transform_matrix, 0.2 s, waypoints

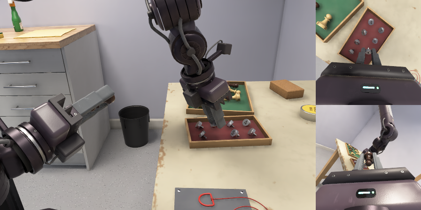R 450 188 182, -13 98 15, 68 -2 73, 26. L 509 446 54, 12 37 -92, 97 -25 3, 19. Camera 803 -10 350, -67 61 -43, 69 72 -5
right matrix: -0.717 0.684 -0.134 0.450 -0.204 -0.021 0.979 0.188 0.667 0.729 0.154 0.182; gripper: 0.026
left matrix: 0.219 0.968 0.125 0.509 0.895 -0.250 0.369 0.446 0.388 0.031 -0.921 0.054; gripper: 0.019

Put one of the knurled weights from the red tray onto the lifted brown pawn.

right matrix: -0.715 0.686 -0.134 0.450 -0.203 -0.020 0.979 0.187 0.669 0.727 0.154 0.181; gripper: 0.000
left matrix: 0.750 0.647 0.141 0.493 0.640 -0.763 0.095 0.424 0.169 0.020 -0.985 0.094; gripper: 0.000
